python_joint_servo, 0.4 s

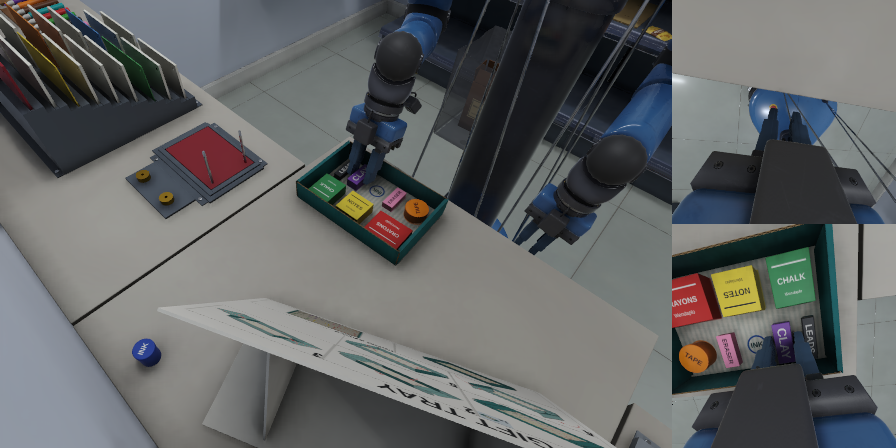R joints -19 -24 134 -6 -94 20, 335 -153 823, 30 -1 -95, -4 -100 0, 29. L joints -5 -39 131 7 -82 1, 235 173 761, 16 -14 -98, -7 -99 13, 19. Torso joints 647. Base. Camera 818 134 1384, -50 -35 -79, -62 79 4
right.servo_j([-0.332, -0.414, 2.331, -0.106, -1.633, 0.351])
right.gripper.move(0.029)
left.servo_j([-0.089, -0.678, 2.283, 0.129, -1.434, 0.019])
left.gripper.move(0.019)
torso.move(0.647)
base.move(0.000, 0.000, 0.000)

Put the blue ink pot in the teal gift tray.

right.servo_j([-0.328, -0.384, 2.411, -0.106, -1.742, 0.336])
